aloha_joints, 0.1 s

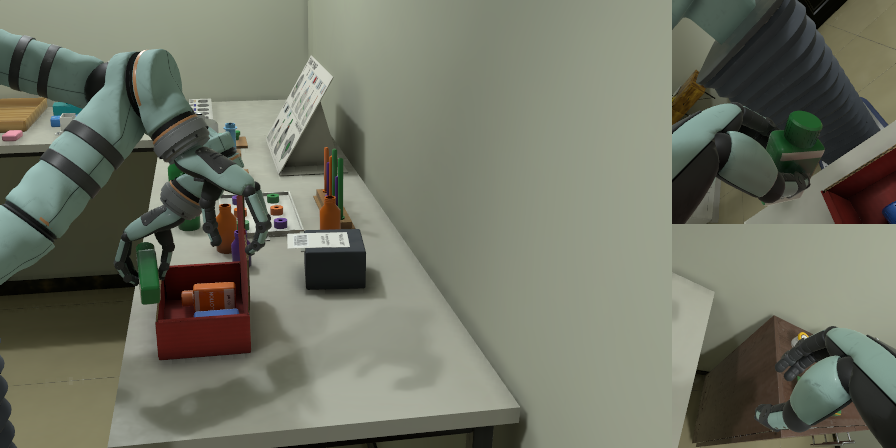R joints 51 17 -16 95 57 -139 101, 572 -171 1055, 1 1 -100, 91 -42 1, 37, tips 12 14 104, 18 64 105, 3 65 105. L joints 73 23 -73 65 150 -118 -71, 418 46 919, -3 4 -100, 97 25 -2, 23, tips 13 -21 104, 18 -56 105, 2 -57 105. Torso joints 315. Base. Camera 666 -1025 1383, 3 94 -34, 100 -3 0
[1.273, 0.409, -1.282, 1.130, 2.618, -2.057, -1.241, 0.28, 0.013, -0.021, 0.104, 0.018, -0.056, 0.105, 0.002, -0.057, 0.105, 0.892, 0.299, -0.276, 1.656, 0.987, -2.433, 1.766, 0.46, 0.012, 0.014, 0.104, 0.018, 0.064, 0.105, 0.003, 0.065, 0.105, 0.315, 0.000, 0.000, 0.000]

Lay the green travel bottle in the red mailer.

[1.131, 0.619, -1.150, 1.412, 2.443, -1.738, -1.161, 0.09, 0.015, -0.042, 0.098, 0.017, -0.042, 0.101, 0.003, -0.051, 0.103, 0.892, 0.299, -0.276, 1.656, 0.987, -2.435, 1.766, 0.46, 0.012, 0.015, 0.104, 0.018, 0.064, 0.105, 0.003, 0.064, 0.106, 0.315, 0.000, 0.000, 0.000]
